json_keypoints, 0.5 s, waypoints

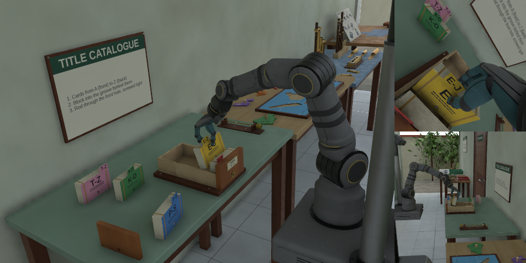R 510 -27 140, -6 -10 -99, 100 6 -7, 25, tips 14 20 104, 17 57 105, 4 57 105. Base. Camera -160 915 677, 55 -74 -39, -82 -57 -7
{"arm": {"points": [517.3, -15.1, 258.9, 487.6, -28.7, 141.3, 532.1, -26.0, 138.2], "thumb": [14.2, 19.8, 104.2], "index": [16.8, 57.2, 104.8], "middle": [3.9, 57.0, 104.9]}, "base": [0.0, 0.0, 0.000]}

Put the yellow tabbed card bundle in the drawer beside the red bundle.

{"arm": {"points": [512.2, -29.0, 222.2, 489.7, -33.0, 103.5, 519.4, -31.1, 101.5], "thumb": [14.2, 46.8, 94.2], "index": [17.5, 41.0, 99.1], "middle": [4.1, 47.2, 101.3]}, "base": [0.1, 0.0, 0.000]}
